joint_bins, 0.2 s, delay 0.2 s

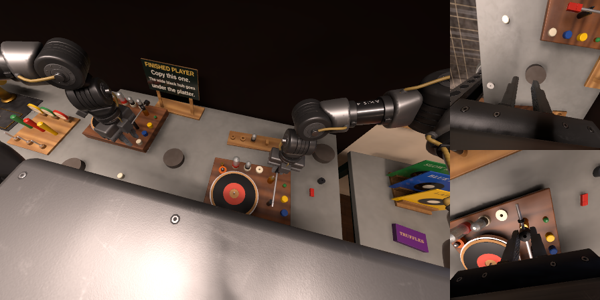R joints 87 16 -115 116 -68 -13 9, 404 -125 153, 0 0 -100, -3 -100 0, 21. L joints 108 72 -119 133 -78 -4 53, 345 430 252, 0 0 -100, 99 -11 0, 26. Torso joints 875. Base. Camera 114 17 753, 48 12 -87, 25 -97 0

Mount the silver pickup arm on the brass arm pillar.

126 127 127 127 128 126 127 2 128 129 128 129 128 128 128 60 128 128 128 128
